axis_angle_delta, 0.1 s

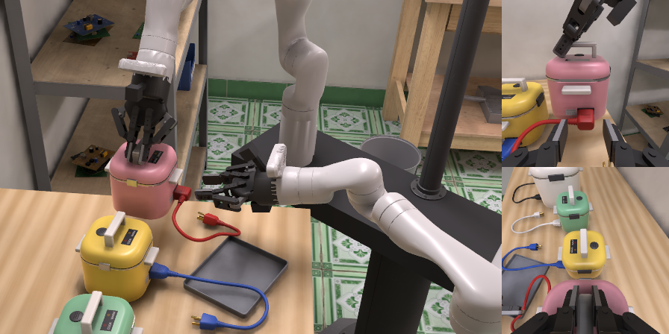R 580 -352 221, 57 27 -77, 43 -90 0, 16. L 488 -246 135, 42 -88 -24, -90 -43 0, 44. Camera 1289 469 979, -64 -49 -59, -63 77 4

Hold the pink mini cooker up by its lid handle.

right position: 0.0 0.0 0.2; rotation: -0.09 0.98 0.15 0.2; gripper: 0.0
left position: 0.5 -1.2 -0.2
